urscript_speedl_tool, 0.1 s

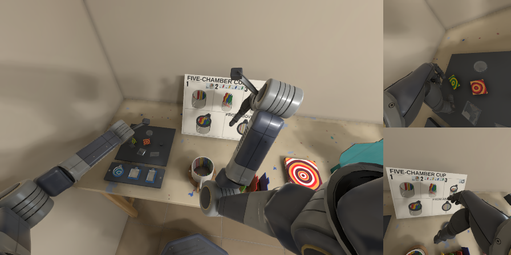R 167 420 403, -31 93 20, 59 2 81, 96, tips 15 -12 123, 21 106 124, 4 106 125, -13 107 122, -28 104 102. L -297 681 459, 2 100 -1, 58 -1 -81, 28, tips 16 -17 107, 16 -77 108, 6 -43 74, -10 -40 66, -21 -39 59. Base. Camera 1516, 0 78 63, 100 0 0

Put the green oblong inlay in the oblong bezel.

speedl(in_tool([-0.004, 0.004, 0.000, 0.00, 0.00, 0.00]), a=5) # right
rq_move(0) # right
set_thumb([0.000, 0.000, 0.000]) # right
set_index([0.000, 0.000, 0.000]) # right
set_middle([0.000, 0.000, 0.000]) # right
set_ring([0.000, 0.000, 0.000]) # right
set_little([0.000, 0.000, 0.000]) # right
speedl(in_tool([0.041, -0.028, 0.030, 0.02, -0.01, -0.21]), a=5) # left
rq_move(181) # left
set_thumb([0.000, 0.000, 0.000]) # left
set_index([0.000, 0.000, 0.000]) # left
set_middle([0.000, 0.000, 0.000]) # left
set_ring([0.000, 0.000, 0.000]) # left
set_little([0.000, 0.000, 0.000]) # left
set_base([0.000, 0.000, 0.00])
